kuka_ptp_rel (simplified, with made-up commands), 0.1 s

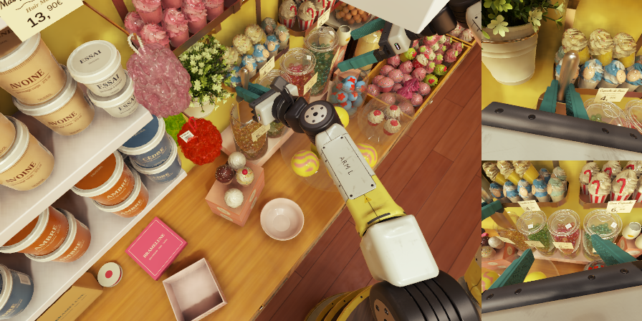R joints 52 15 -13 74 47 67 -79, 511 -639 358, 75 2 -67, 3 -100 0, 110. L joints -57 51 -11 58 -64 27 69, 721 -440 331, 87 -36 -35, -41 -91 -8, 17. Camera 448 10 934, 28 -38 -88, -89 -44 -9

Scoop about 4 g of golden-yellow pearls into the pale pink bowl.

L: PTP_REL {A1 0.61, A2 0.25, A3 1.50, A4 -1.82, A5 1.26, A6 1.51, A7 -2.73}
L: GRIP(0.3)
